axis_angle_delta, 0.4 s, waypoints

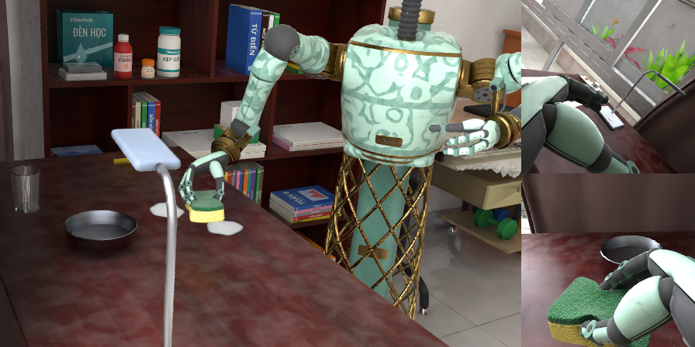R 431 -326 82, 66 34 -67, 48 -88 3, 36, tips 13 15 105, 18 62 106, 3 65 106. L 435 97 279, 26 -96 -15, -97 -26 2, 81, tips 13 10 103, 18 -89 104, 3 -89 105. Camera 1553 39 567, -92 -21 -34, -25 96 9

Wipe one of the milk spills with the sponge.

right position: -4.8 -10.2 -0.6; rotation: 0.00 -0.01 -1.00 16.0; gripper: 2.3; thumb: 0.0 0.4 -0.1; index: 0.0 -0.1 -0.1; middle: 0.0 -0.4 -0.1
left position: 0.0 -0.1 0.0; rotation: 0.61 -0.74 0.30 0.1
